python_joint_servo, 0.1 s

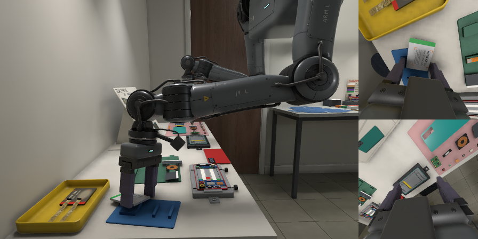R joints -14 7 -6 127 13 -112 25, 329 -250 163, 0 0 -100, -50 -87 1, 94. L joints 4 11 -2 84 -9 -82 -19, 476 330 22, 10 16 -98, -50 -85 -19, 68. Torso joints 559. Base. Camera 377 775 273, 0 -99 -17, -100 0 -3
right.servo_j([-0.253, 0.121, -0.098, 2.211, 0.234, -1.958, 0.433])
right.gripper.move(0.094)
left.servo_j([0.078, 0.187, -0.038, 1.463, -0.161, -1.439, -0.340])
left.gripper.move(0.068)
torso.move(0.559)
base.move(0.000, 0.000, 0.000)

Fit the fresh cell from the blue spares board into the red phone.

left.servo_j([0.079, 0.187, -0.038, 1.462, -0.161, -1.439, -0.340])
left.gripper.move(0.054)
